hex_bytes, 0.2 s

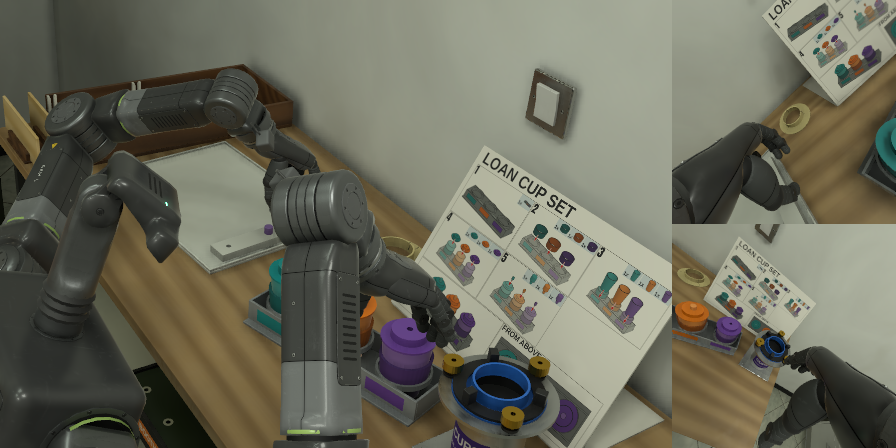R 104 636 824, 0 100 0, 87 0 50, 96, tips 15 -12 123, 21 106 124, 4 106 125, -13 107 122, -28 104 102. L -10 791 1376, 0 100 0, -91 0 -41, 42, tips 15 -18 124, 23 -75 125, 6 -75 125, -10 -40 66, -22 -39 59. Base. Camera 1759, 4 51 86, 100 -8 0

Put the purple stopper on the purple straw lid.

8047FE7FE80080080000080080080080080080080080080080080080080080080061C8148D08008008008DF800800800800800800800800800800800800800800800800800800
